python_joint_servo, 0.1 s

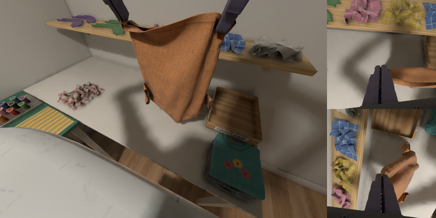R joints 133 14 -81 91 -78 92 -12, 436 29 1230, 53 16 -83, -84 -2 -54, 3. L joints 142 58 -89 110 -77 102 -115, 429 273 1230, 57 2 -82, 17 -98 10, 2. Torso joints 315. Base. Head 24 49. Camera 141 31 1281, 60 27 -76, 41 -91 0
right.servo_j([2.327, 0.241, -1.410, 1.590, -1.353, 1.613, -0.209])
right.gripper.move(0.003)
left.servo_j([2.481, 1.014, -1.561, 1.925, -1.337, 1.778, -2.014])
left.gripper.move(0.002)
torso.move(0.315)
base.move(0.000, 0.000, 0.000)
head.move(0.418, 0.860)

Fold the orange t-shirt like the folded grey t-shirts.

right.servo_j([2.329, 0.238, -1.410, 1.588, -1.354, 1.614, -0.209])
right.gripper.move(0.001)
left.servo_j([2.482, 1.017, -1.559, 1.927, -1.336, 1.779, -2.015])
left.gripper.move(0.000)
base.move(0.000, 0.000, 0.096)
